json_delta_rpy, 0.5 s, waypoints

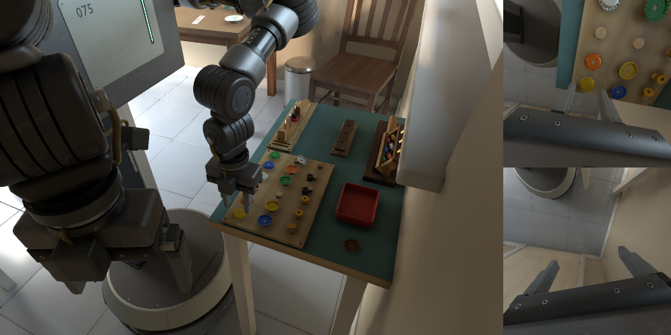R 480 -370 272, 0 0 -100, 88 47 0, 110. L 410 -53 43, 0 0 -100, 100 7 0, 42. Camera 696 -455 588, -39 64 -66, 88 48 -5

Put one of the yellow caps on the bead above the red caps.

{"right": {"position": {"x": -0.2, "y": 0.0, "z": -0.1}}, "left": {"position": {"x": 0.3, "y": 0.8, "z": -26.2}}}
